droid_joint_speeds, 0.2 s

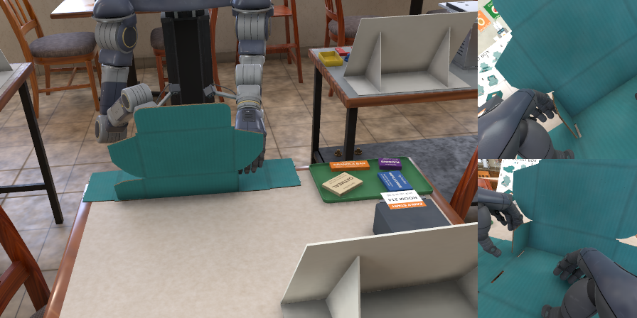R joints 34 17 -56 116 19 -69 39, 474 -17 778, 12 54 -83, 99 1 15, 50, tips 15 14 124, 21 79 125, 4 79 125, -12 80 121, -28 82 109. L joints -15 24 6 111 -3 -84 5, 535 120 806, 24 -10 -97, -97 5 -24, 60, tips 15 -9 124, 21 -85 126, 4 -84 125, -12 -85 122, -27 -87 110. Torso joints 411. Base. Camera 1588 30 1428, -86 7 -50, 10 99 -4

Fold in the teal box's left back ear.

[0.00, 0.00, 0.00, 0.00, 0.00, 0.00, 0.00, 0.48, 0.000, 0.000, 0.000, 0.000, 0.000, 0.000, 0.000, 0.000, 0.000, 0.000, 0.000, 0.000, 0.000, 0.000, 0.000, -0.23, -0.42, -0.22, 0.03, -0.40, 0.87, 0.15, 0.38, 0.000, 0.000, 0.000, 0.000, 0.000, 0.000, 0.000, 0.000, 0.000, 0.000, 0.000, 0.000, 0.000, 0.000, 0.000, 0.000, 0.000, 0.000, 0.00]
